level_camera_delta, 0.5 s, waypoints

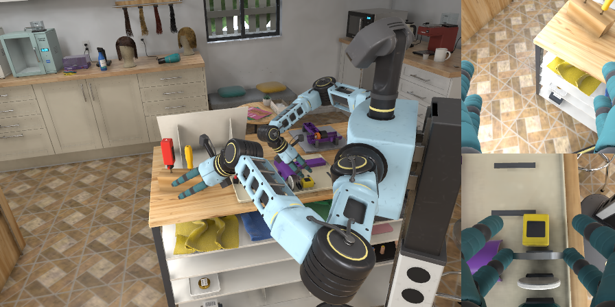R 248 698 1181, 62 78 10, 17 0 -99, 62, tips 19 -39 131, 19 39 131, -19 33 131, -19 -33 131. L -115 477 777, -55 61 57, 72 0 70, 112, tips 19 66 131, 19 -66 131, -19 -66 131, -19 66 131. Base. Camera 793, -3 46 89, 100 6 0

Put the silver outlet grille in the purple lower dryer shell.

R553490577500499500499t500500500i500500500m500484497r500515497 L500500500t500500500r500500500 B500500500
